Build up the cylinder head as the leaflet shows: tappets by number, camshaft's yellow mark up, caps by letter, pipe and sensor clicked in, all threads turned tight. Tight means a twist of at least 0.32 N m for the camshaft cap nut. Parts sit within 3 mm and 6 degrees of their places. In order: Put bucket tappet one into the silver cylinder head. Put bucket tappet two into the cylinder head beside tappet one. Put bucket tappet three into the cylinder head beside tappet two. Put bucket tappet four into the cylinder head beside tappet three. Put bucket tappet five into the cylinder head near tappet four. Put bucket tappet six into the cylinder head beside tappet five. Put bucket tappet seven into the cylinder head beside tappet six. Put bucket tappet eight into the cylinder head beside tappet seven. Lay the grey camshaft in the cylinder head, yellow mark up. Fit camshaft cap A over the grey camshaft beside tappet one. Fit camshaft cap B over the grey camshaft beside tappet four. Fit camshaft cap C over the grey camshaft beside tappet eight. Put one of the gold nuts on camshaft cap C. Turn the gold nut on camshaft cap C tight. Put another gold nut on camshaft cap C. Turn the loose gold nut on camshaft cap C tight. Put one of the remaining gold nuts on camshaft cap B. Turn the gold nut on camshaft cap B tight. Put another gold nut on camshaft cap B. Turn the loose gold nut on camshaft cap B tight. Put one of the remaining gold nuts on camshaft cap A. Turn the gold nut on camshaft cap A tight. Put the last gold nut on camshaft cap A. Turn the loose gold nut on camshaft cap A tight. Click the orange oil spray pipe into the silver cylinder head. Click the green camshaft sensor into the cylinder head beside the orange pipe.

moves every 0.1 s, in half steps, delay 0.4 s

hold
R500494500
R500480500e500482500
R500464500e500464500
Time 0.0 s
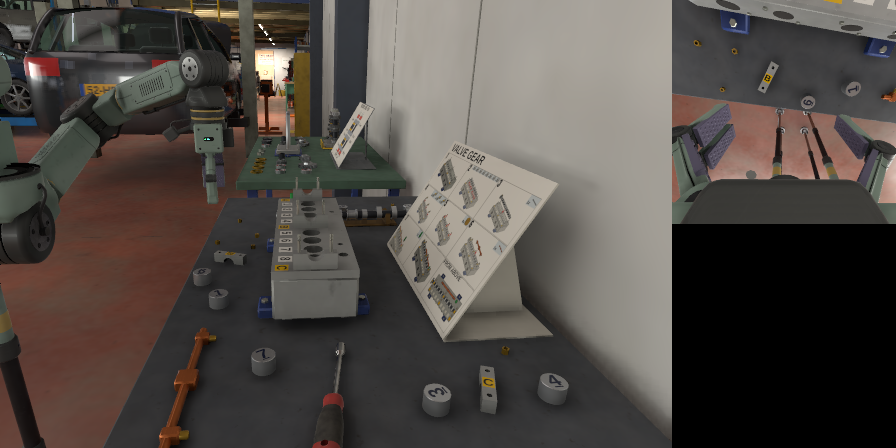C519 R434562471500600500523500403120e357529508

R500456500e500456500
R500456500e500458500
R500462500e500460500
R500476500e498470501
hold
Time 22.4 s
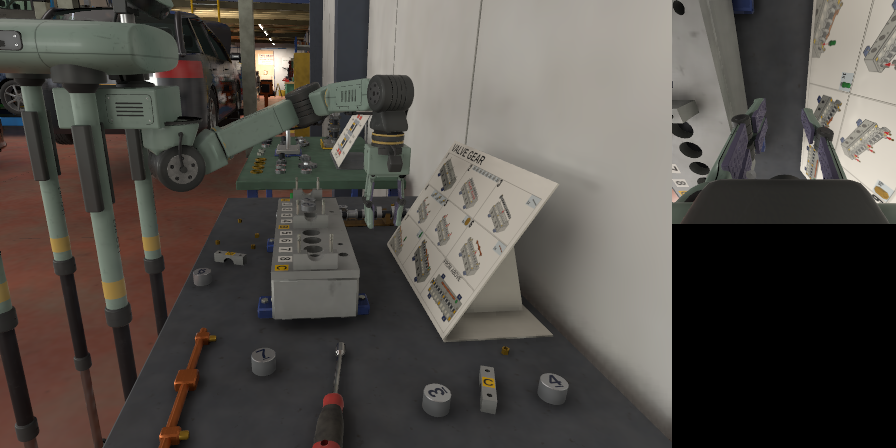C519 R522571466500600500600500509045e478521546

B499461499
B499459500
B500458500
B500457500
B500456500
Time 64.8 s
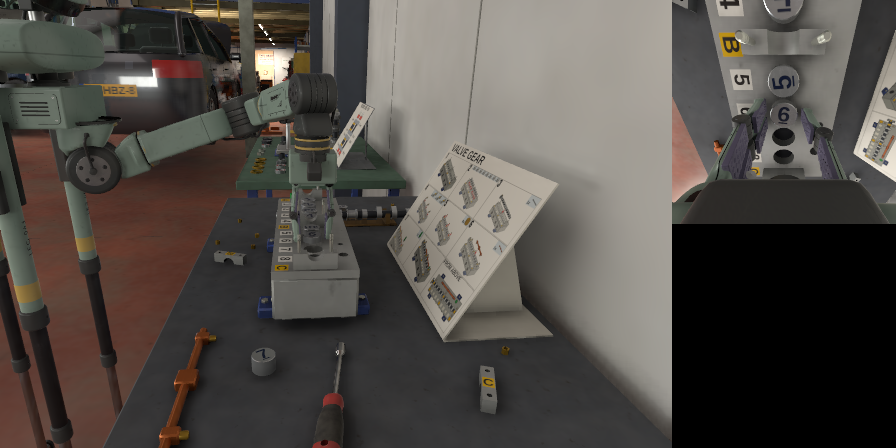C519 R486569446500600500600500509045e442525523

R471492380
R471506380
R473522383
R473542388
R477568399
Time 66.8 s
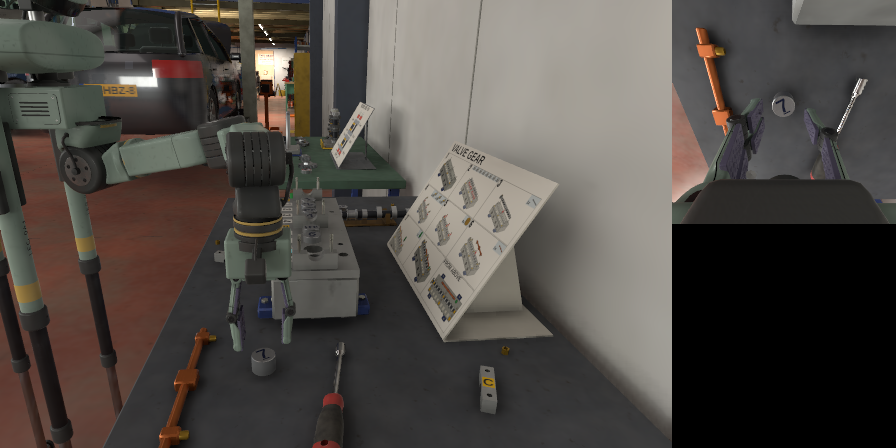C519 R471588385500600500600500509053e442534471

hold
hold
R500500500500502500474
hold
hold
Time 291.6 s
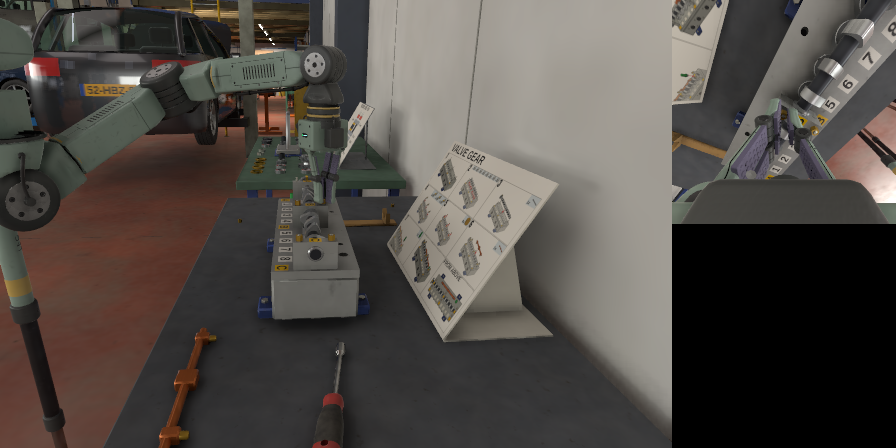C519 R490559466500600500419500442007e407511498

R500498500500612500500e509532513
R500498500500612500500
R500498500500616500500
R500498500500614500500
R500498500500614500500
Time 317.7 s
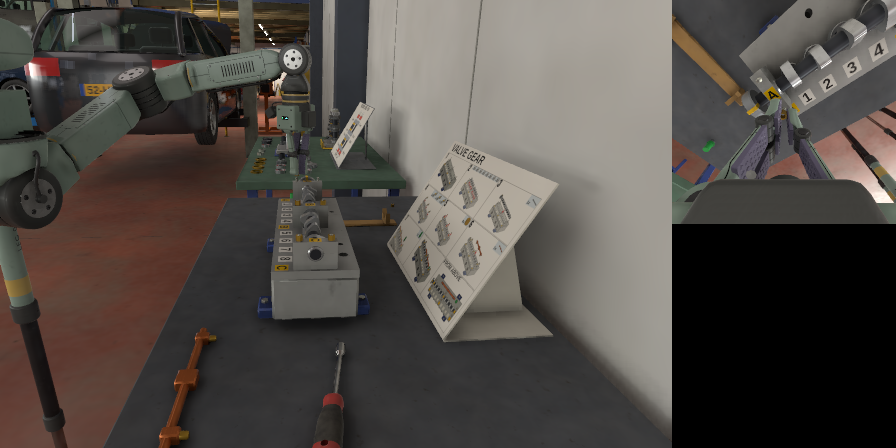C519 R473556515500600500448500415006e385514513

hold
hold
R500506500500548500500
R500506500500598500500
R500506500500614500500
R500506500500616500500
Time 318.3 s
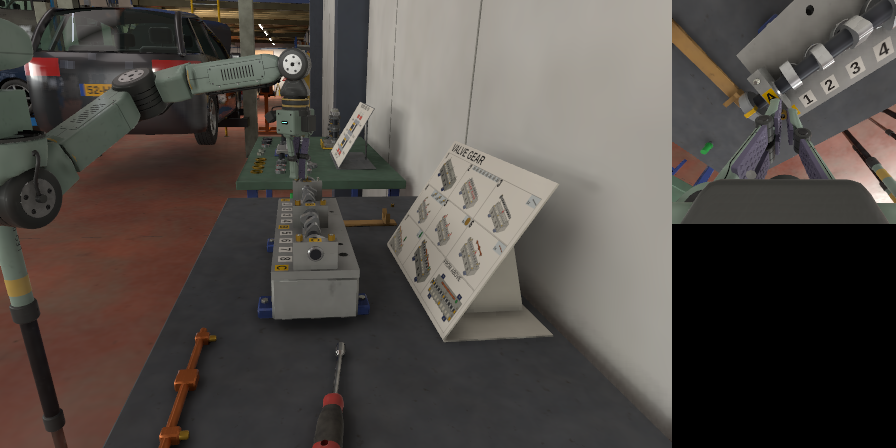C519 R473558515500600500448500415006e385515514

R500506500500616500500
R500506500500614500500
R501506502500616500500
R500506500500616500500
R500504500501618502500
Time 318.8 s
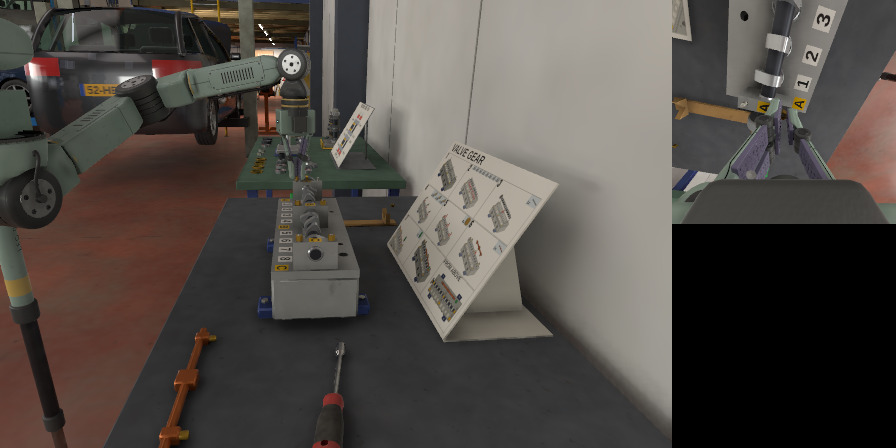C519 R473558515500600500402500478006e385519516

R502504499501614502500
R502504499500616500500
R502504499500618500500e500500500
R502504499500616500500
R502504499500616500500
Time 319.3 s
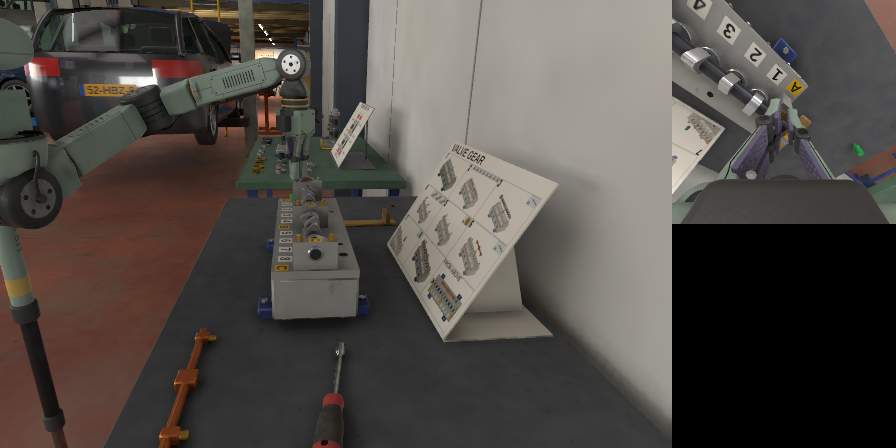C519 R473558515500600500434500576006e386524517

R502504499501616502500e503504501
R501504497501616502500e499492498
R501504497500614500500
R499502498498614501500
R499502498501616502500e501496497
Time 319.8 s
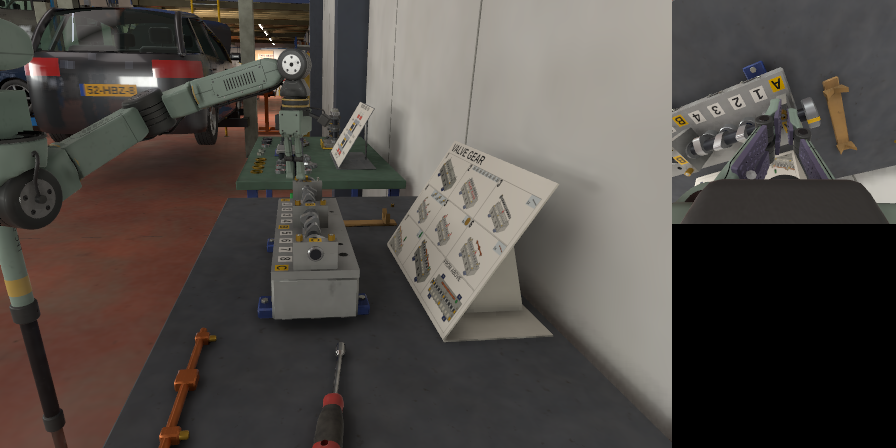C519 R473558515501600500537499593006e387526517

R499502498501616502500e500488496
R499502498501616502500
R499502498500616500500
R499502498500616500500e497494499
R499502498501604502500
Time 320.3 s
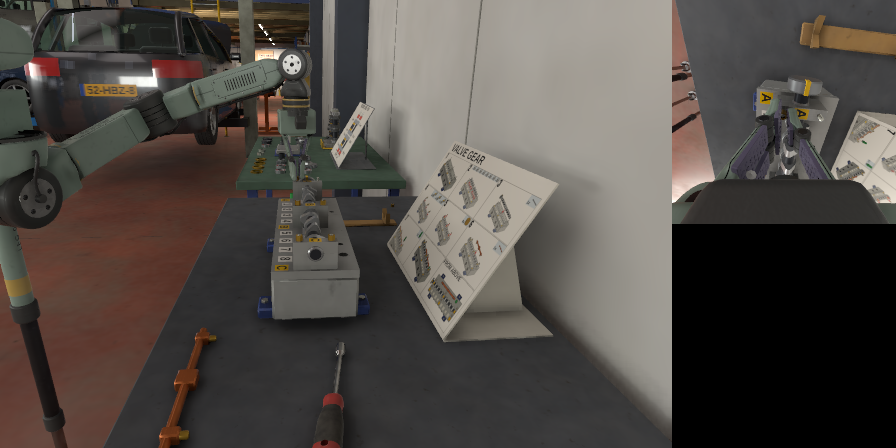C519 R474558515501600500599499510006e387525517

R499502498501566502500
R500502500500524500500
R500502500500504500500
hold
R500502500500498500510
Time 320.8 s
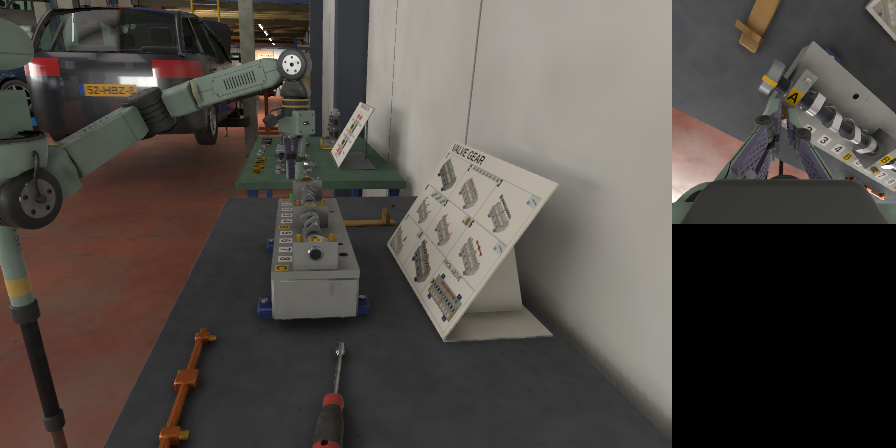C519 R473559515500600500556500417006e387525517

hold
hold
hold
R500498500500492500500
R500498500500452500500
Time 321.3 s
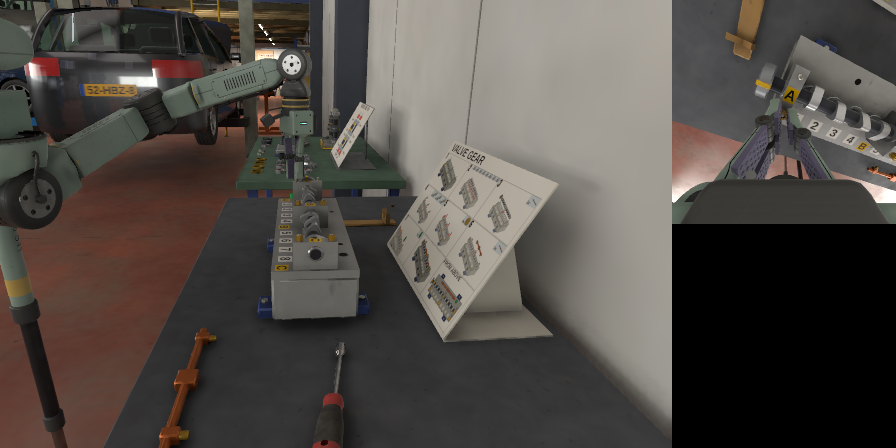C519 R473559515501600500548500412006e387525517

R501500502500408500500
R501500502500390500500e495478494
R500500500500388500500
R500500500500388500500
R499500503499384498500
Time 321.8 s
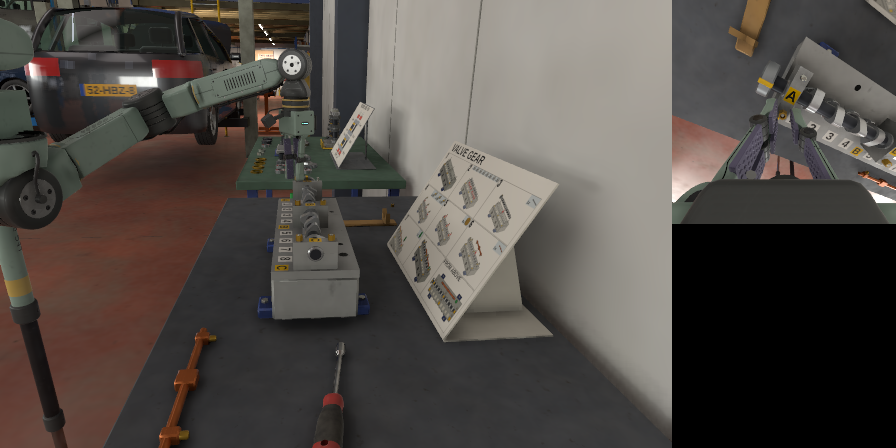C519 R473559515500600500561500421016e387525517

R499498503499384498500
R498500501500384500500
R500500500500386500500
R500500500500386500500e497488495
R500498500499386498500e497496499
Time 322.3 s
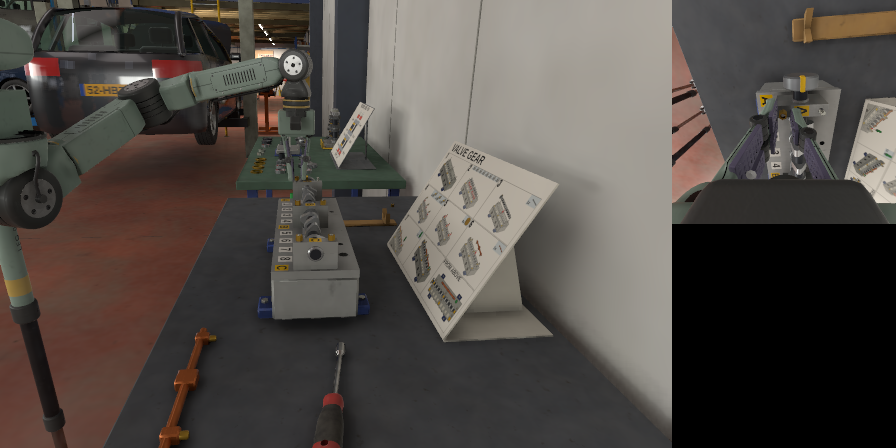C519 R474559515500600500599500515016e386519516

R500500500499388498500
R498500501500386500500e498502501
R497500499500386500500
R500500500500386500500e500500500
R500500500500386500500e501504502
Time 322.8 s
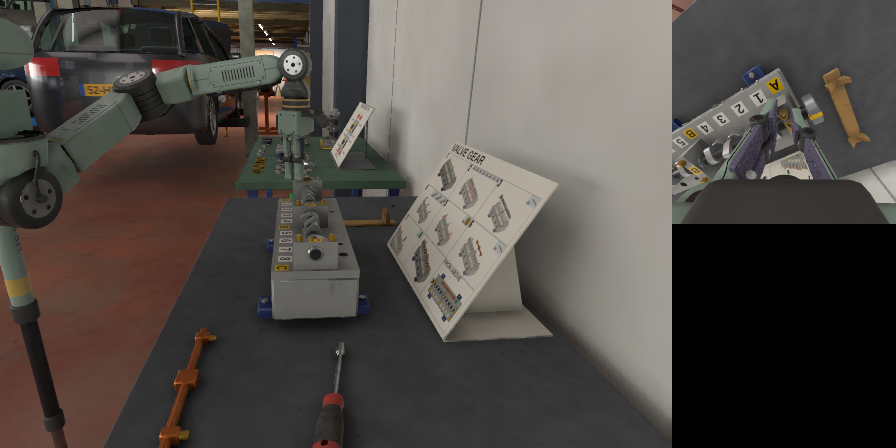C519 R473559515500600500531500595016e385515514

R499500498498384501500
R499500498500386500500e498502501
R499498498500384500500
R500500500500384500500e498504501
R500500500500386500500e499506503
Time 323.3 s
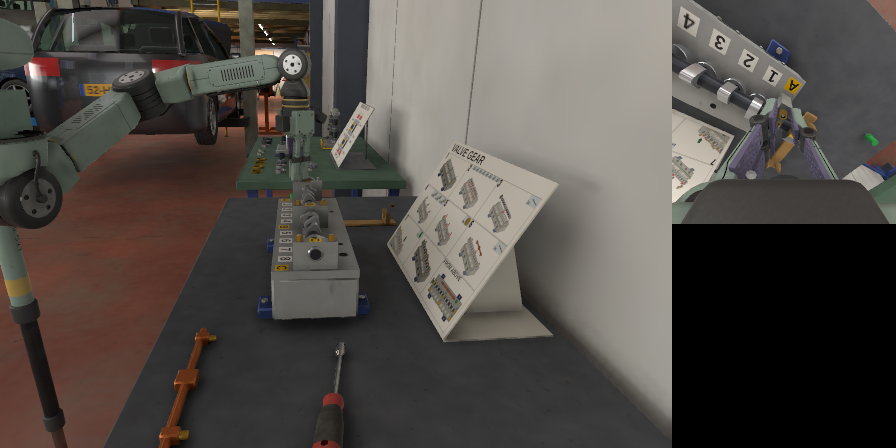C519 R473559515500600500430500572016e384515514

R501502497500386500500
R501500497500386500500e500502500
R501498497500392500500
R501500502500434500500
hold
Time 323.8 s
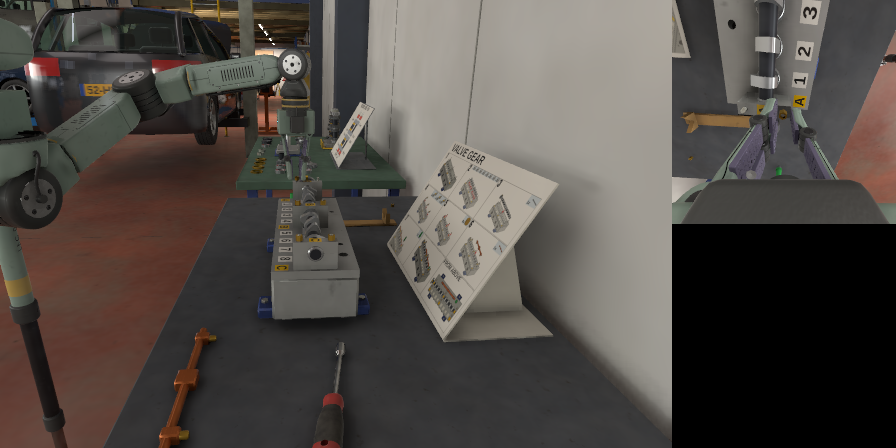C519 R473559515500600500404500472016e384515514

R500500500500496500500
hold
hold
R500500500500502500484
hold
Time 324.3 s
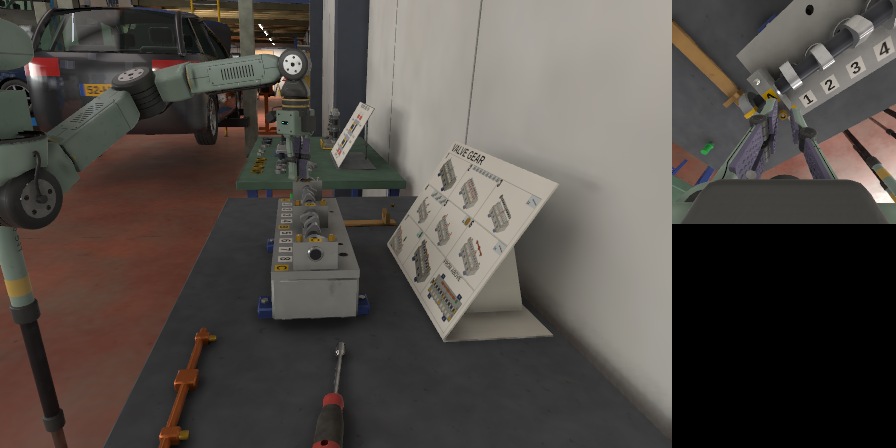C519 R473558515500600500448500415016e384514513

hold
hold
hold
hold
hold
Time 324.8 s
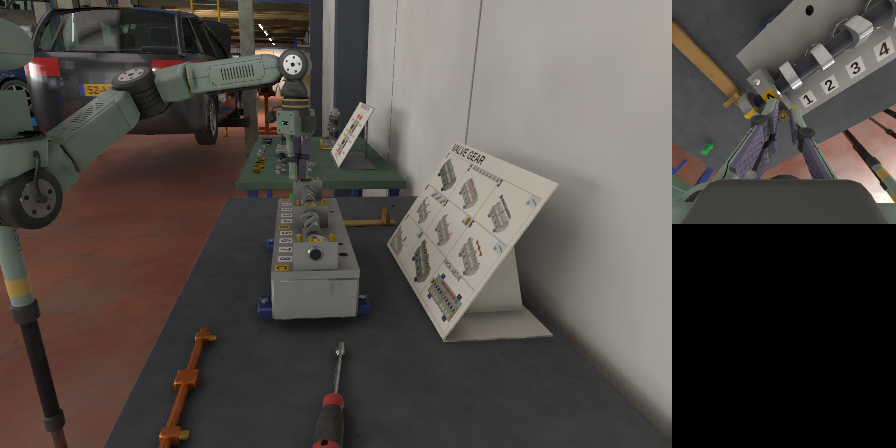C519 R473558515500600500448500415011e384514513

R500500500
R500500500500508500500
R500500500500548500500
R500500500500590500500
R500500500500610500500e506528512
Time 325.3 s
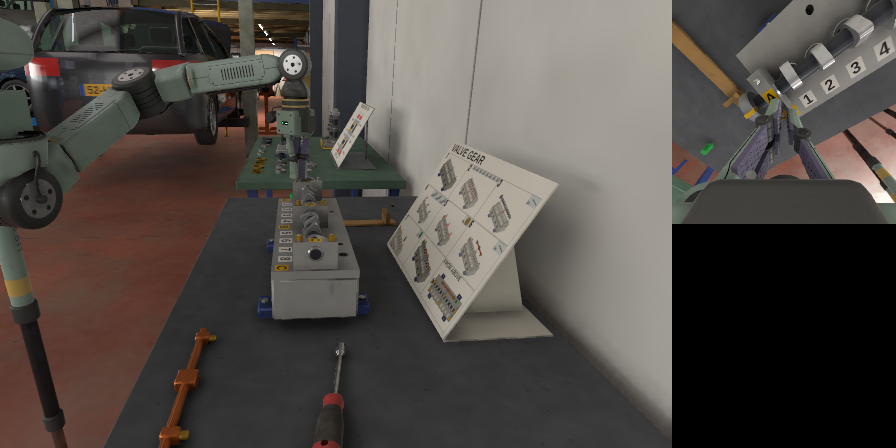C519 R473559515500600500448500415007e384514513

R500500500500614500500
R500500500500614500500
R500500500500614500500
R500500500500614500500
R500500500500614500500
